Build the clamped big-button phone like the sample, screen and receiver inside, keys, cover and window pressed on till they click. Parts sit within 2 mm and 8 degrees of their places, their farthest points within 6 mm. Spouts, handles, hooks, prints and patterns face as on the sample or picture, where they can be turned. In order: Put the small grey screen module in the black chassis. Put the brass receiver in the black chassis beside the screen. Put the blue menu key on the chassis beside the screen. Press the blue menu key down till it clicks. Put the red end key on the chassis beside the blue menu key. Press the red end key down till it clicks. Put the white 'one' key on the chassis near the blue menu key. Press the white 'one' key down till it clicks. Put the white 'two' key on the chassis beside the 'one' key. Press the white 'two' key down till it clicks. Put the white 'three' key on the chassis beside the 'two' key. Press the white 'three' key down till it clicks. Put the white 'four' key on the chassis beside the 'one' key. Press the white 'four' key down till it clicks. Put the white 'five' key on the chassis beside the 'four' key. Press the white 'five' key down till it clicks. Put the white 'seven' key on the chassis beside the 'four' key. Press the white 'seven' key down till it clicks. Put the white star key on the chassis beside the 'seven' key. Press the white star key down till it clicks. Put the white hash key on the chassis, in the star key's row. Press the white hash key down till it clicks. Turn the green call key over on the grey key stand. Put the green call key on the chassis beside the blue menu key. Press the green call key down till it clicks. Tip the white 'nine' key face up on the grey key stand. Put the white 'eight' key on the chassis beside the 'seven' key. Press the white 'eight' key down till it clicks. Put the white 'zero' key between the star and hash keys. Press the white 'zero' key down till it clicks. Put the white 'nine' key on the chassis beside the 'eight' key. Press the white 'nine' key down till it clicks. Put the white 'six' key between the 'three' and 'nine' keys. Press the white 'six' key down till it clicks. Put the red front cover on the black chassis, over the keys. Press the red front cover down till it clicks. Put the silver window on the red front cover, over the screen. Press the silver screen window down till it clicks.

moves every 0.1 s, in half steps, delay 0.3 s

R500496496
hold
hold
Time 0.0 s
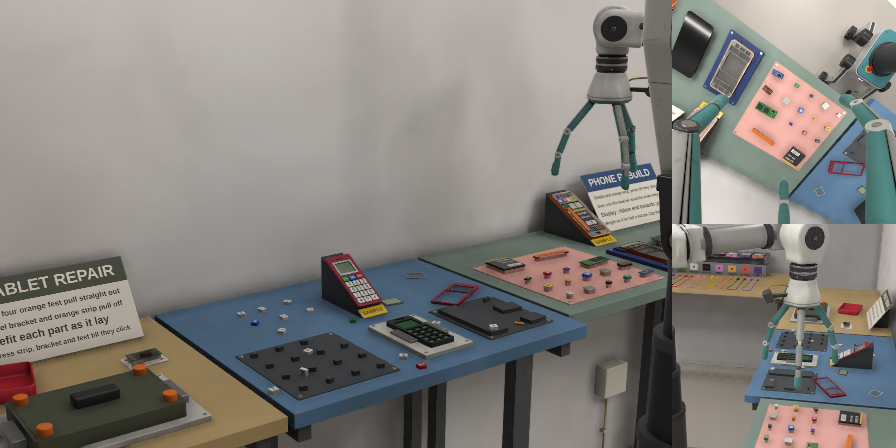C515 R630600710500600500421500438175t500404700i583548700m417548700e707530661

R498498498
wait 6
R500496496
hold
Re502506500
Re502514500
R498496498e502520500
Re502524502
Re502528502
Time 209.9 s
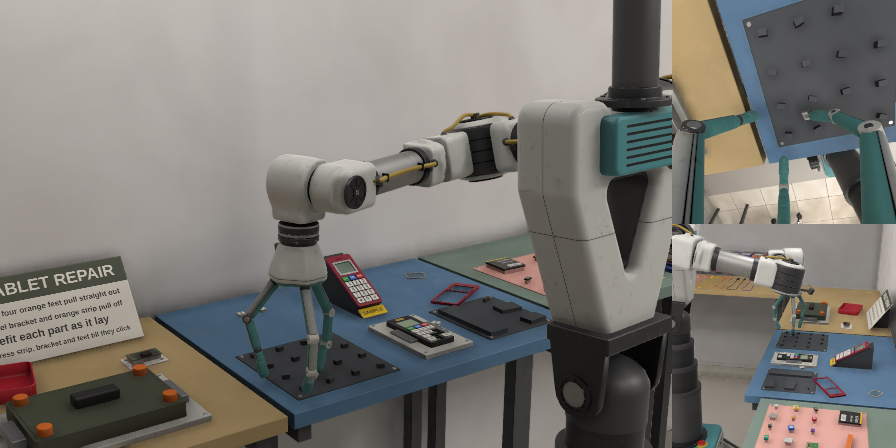C515 R481646575497600496599503484084t500451699i542524699m458524699e557571633

hold
R500498498
hold
R500498498
R500496498t500503500i497499500m503499500
R500492498500510498500t500508494i493496494m507496494
R502486500500524498500t500512484i490494484m510494484
R504486502500550498500t500512476i490494476m510494476
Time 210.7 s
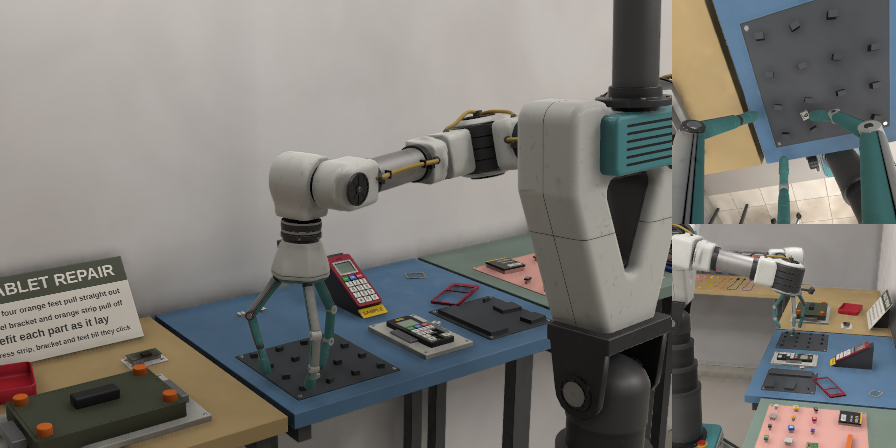C515 R482645576497600496599503483084t500451699i542524699m458524699e557571634

R506490505500574496500t500512475i490494475m510494475
R507496507498594496500t500511484i491495484m509495484
R509498507499606494500t500511493i491495493m509495493
R509498507499612494500
R509498507500614496500t500505500i495497500m505497500
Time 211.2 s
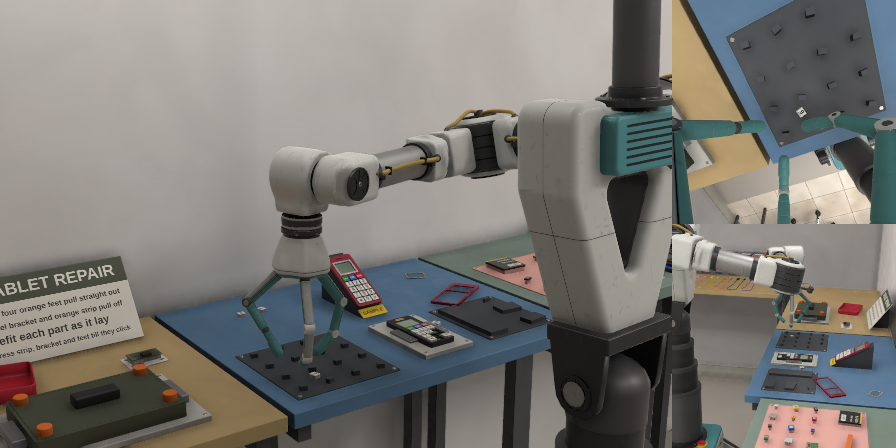C515 R482643577497600497590501457046t500471671i525514671m475514671e558572635

R509500507500616496500t500504500i496498500m504498500
R509500509500616496500t500505497i494497497m506497497
R509498509500616496500t500502500i498499500m502499500
R509498509500616496500t500504498i495497498m504497498
R507498509500616496500t500507497i492495496m508495496
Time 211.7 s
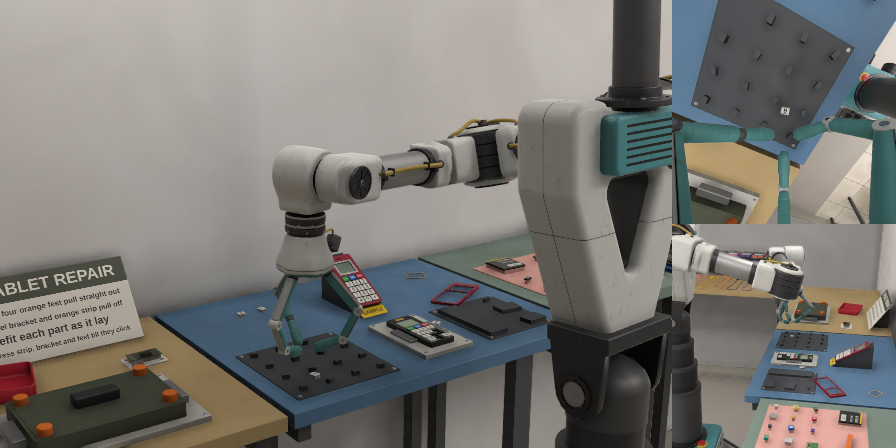C515 R484643579498600498543499410026t500481668i517510668m483510668e560575635

R507500509500616496500t500499501i501501501m499501501e508520497
R509508509500614496500
R509516509502614496500
R509532507502612498500m498501501
R507544507502604498500i501500500
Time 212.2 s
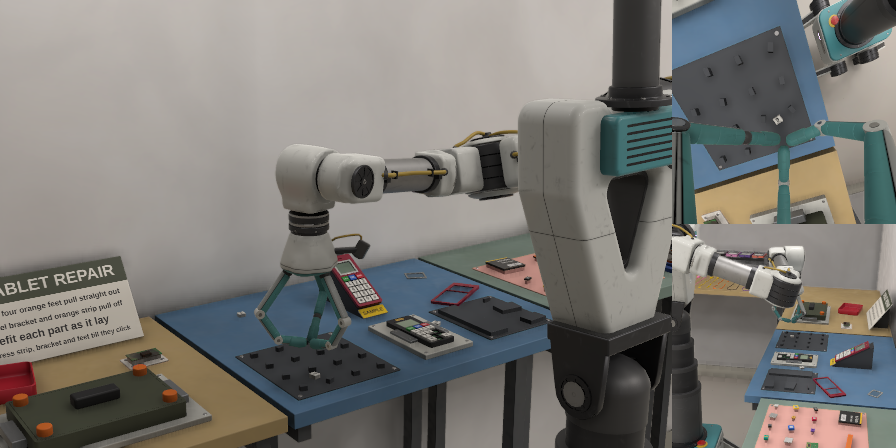C515 R486643581499600498466498406009t500488664i509505664m491505664e562580634

R506544505502584498500
R504534502500562498500
R504520500500536500500
hold
hold
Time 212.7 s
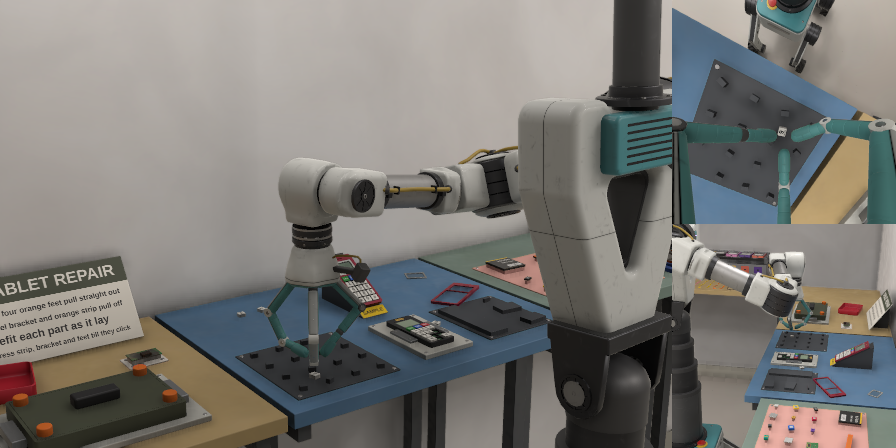C515 R488649583500600500412500452021t500483667i515509667m485509667e564588632

hold
hold
R498504498
R498510498
R498516500
R498516500
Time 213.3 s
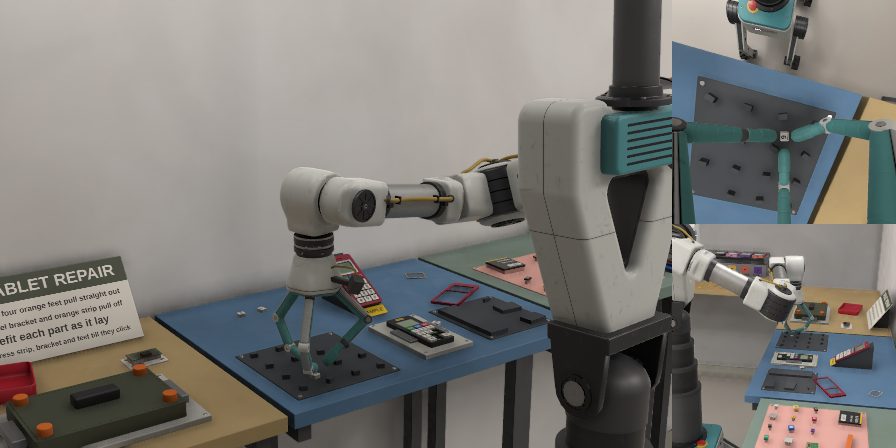C515 R488652584500600500406500467021t500483667i515509667m485509667e565591632

R498512500
R500508498
R500504498
R500502498
hold
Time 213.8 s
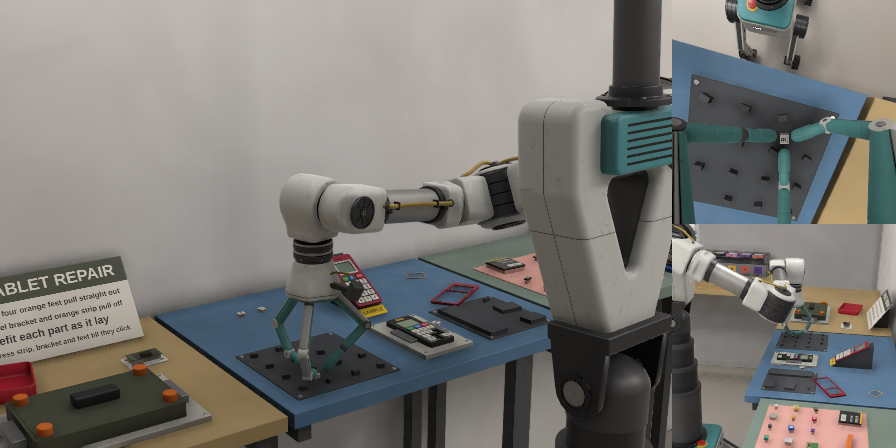C515 R488655584500600499406500467021t500483667i515509667m485509667e566592631

Rt500505500i496498500m504497500
hold
Rt500505500i496497500m504498500
Rt500505500i496497500m504498500
Rt500505500i496497500m504498500
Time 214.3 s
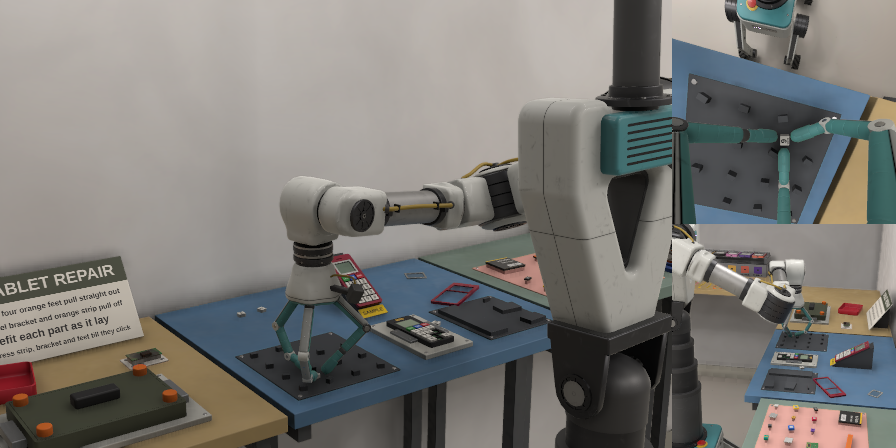C515 R488656584500600500406500467017t500486667i513508667m487507667e566592631

Rt500505500i499500500m501500500
Rt500501499i498499498m502499498
Ri497498498
Rm503498498
hold
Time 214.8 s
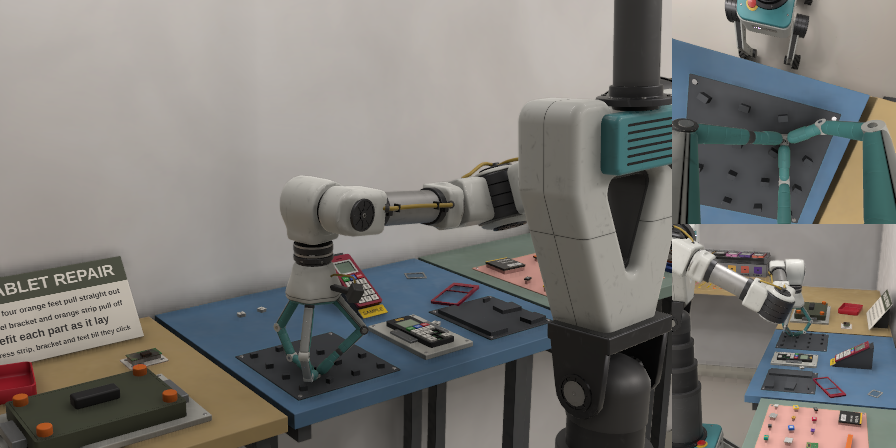C515 R488656584500600500406500467009t500492668i511506668m490506668e566592631

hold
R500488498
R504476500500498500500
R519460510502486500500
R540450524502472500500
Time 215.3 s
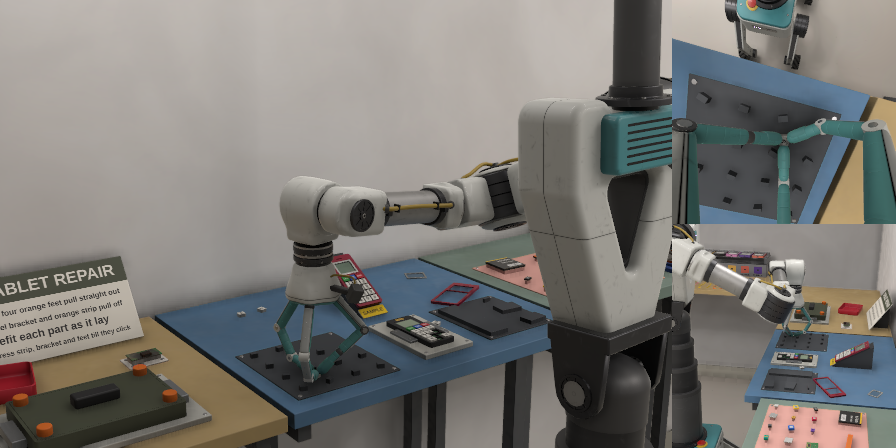C515 R488656584500600499406500467009t500490667i510505668m490506668e566592631

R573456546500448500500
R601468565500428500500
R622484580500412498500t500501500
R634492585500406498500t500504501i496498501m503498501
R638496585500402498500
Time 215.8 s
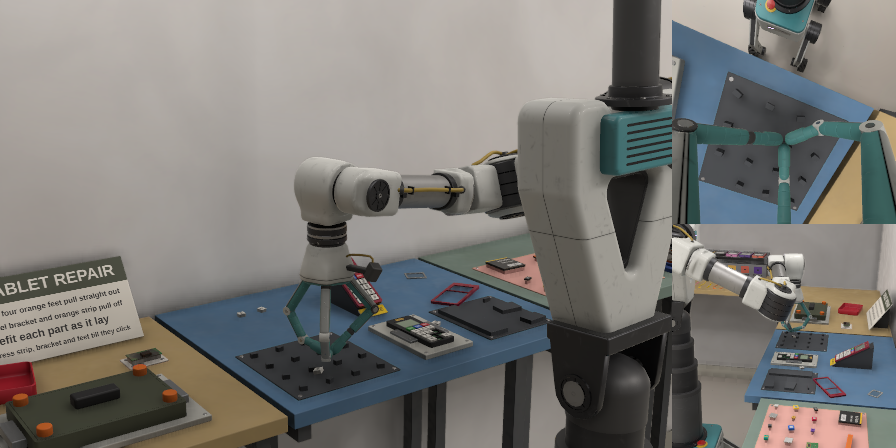C515 R495649589500600500413500451005t500491667i508504667m493505666e570588636

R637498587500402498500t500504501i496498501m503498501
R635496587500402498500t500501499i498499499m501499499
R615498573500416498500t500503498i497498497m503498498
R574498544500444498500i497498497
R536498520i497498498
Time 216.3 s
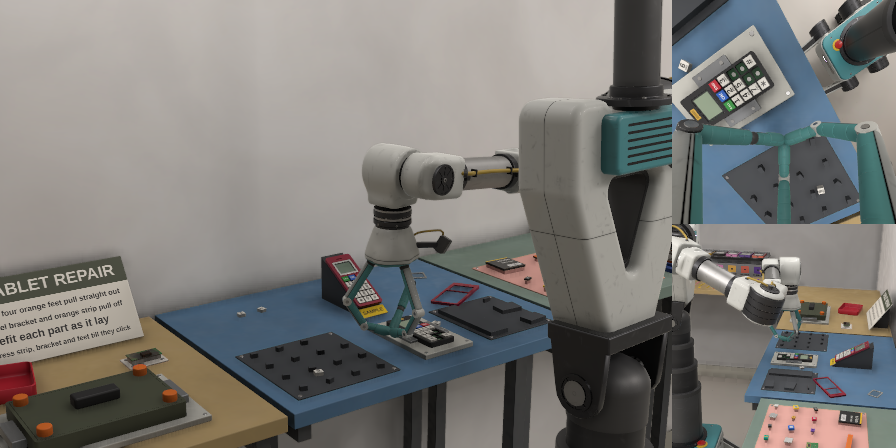C515 R521647607500600500460500408000t500494669i505503669m494503668e598582649

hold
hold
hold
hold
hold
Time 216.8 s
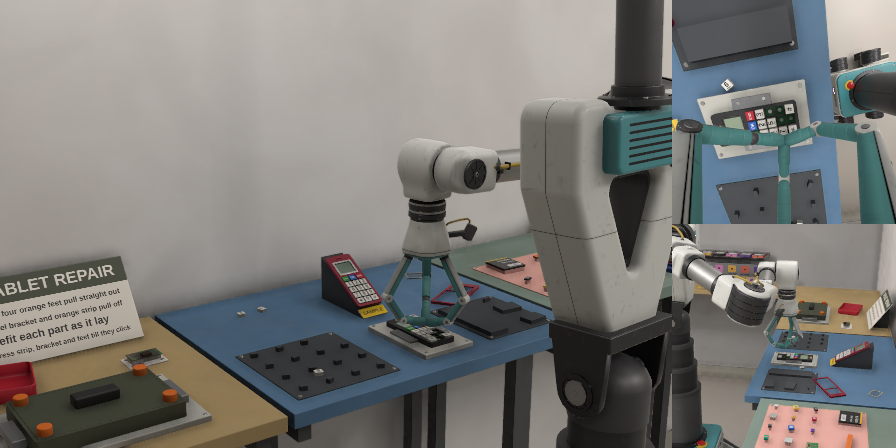C515 R533647615500600500490500401000t500495668i505503668m495503667e615577653

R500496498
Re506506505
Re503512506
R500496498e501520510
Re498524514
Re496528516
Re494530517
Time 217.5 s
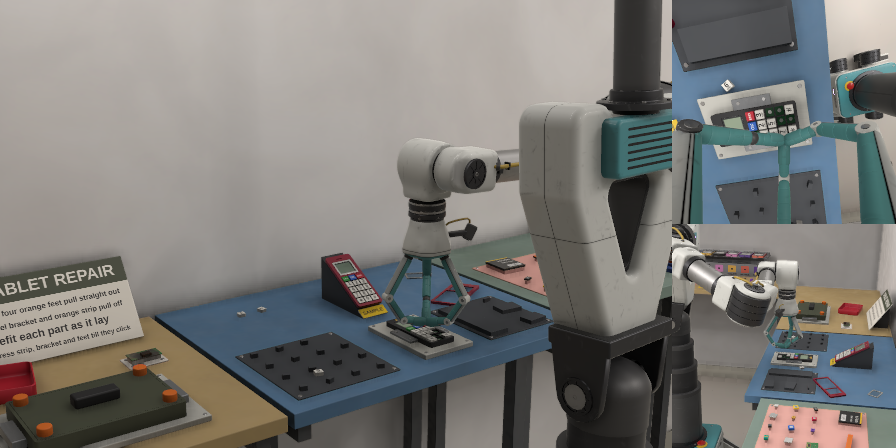C515 R533647615501600500490500401000t500495668i505503668m495503667e615578653

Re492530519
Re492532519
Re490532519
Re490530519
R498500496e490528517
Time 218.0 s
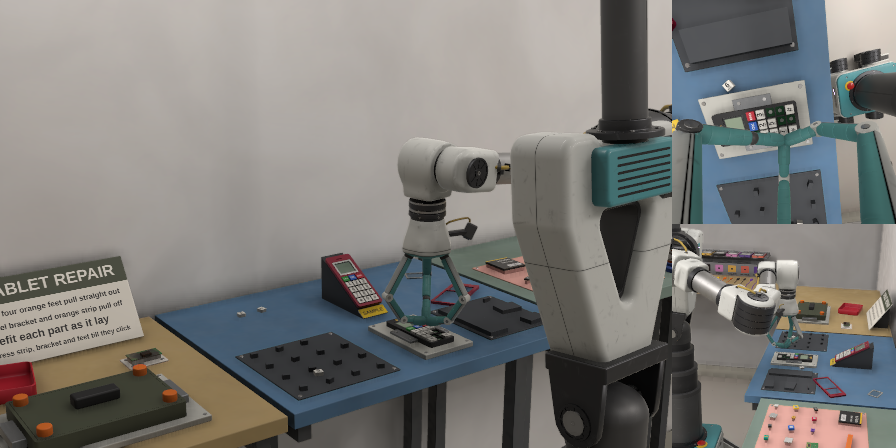C515 R533647615500600500490500401000t500495668i505503668m495503667e613584657

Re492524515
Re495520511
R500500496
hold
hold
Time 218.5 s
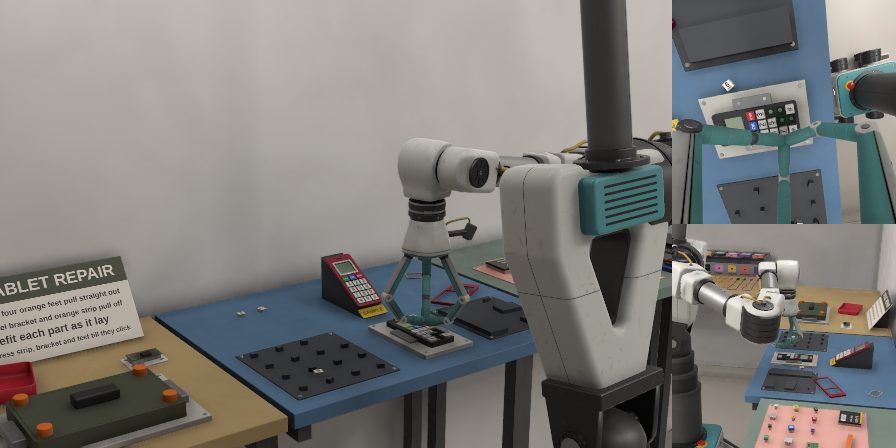C515 R533647615500600500490500401000t500495668i505503668m495503667e611589659

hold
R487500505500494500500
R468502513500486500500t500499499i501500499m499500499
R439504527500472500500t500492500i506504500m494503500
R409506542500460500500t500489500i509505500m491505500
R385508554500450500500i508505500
